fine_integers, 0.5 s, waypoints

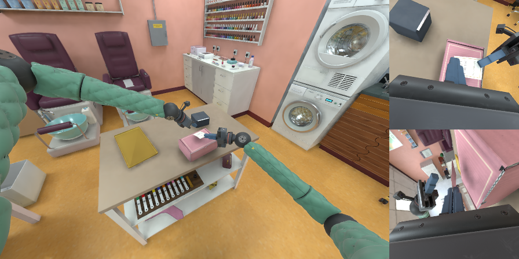R 735 -95 128, 38 91 -16, -17 -10 -98, 0. L 791 -26 169, 37 -60 -71, -85 -53 0, 0. Base. Head -2 39. Camera 149 -4 656, 78 -3 -63, -3 -100 0
73504,-9467,12794,-16801,4342,-2017,26,79100,-2577,16872,22755,-12653,9354,0,0,0,0,-335,6738

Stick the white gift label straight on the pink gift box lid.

72889,-8460,12764,-16852,4305,-1806,238,79104,-2584,16876,22749,-12657,9373,205,-8,8,-1,-318,6729
